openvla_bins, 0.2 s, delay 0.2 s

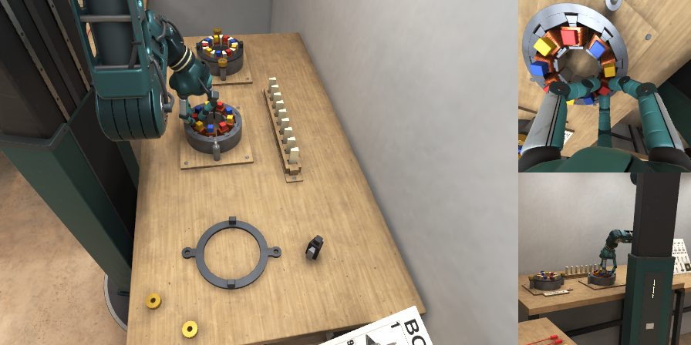R -169 -148 854, -7 64 77, -98 11 -18, 16, tips 0 -17 151, 13 8 151, -15 9 151. Base. Camera 665, 5 -62 -78

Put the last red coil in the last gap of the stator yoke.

132 119 118 128 129 129 37 128 126 129 129 129 128 128 128 128 128 128 128
